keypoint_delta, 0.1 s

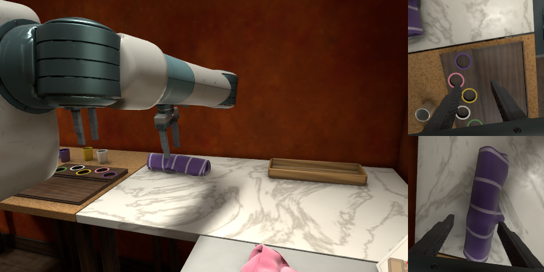R -144 334 1083, 6 99 14, -31 16 -94, 88. L -438 249 982, 0 100 0, -31 0 -95, 60. Base. Camera 422, -1 25 97, 100 4 0

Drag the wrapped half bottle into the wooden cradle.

R494513480504488516505505519 L500500500 B500500500
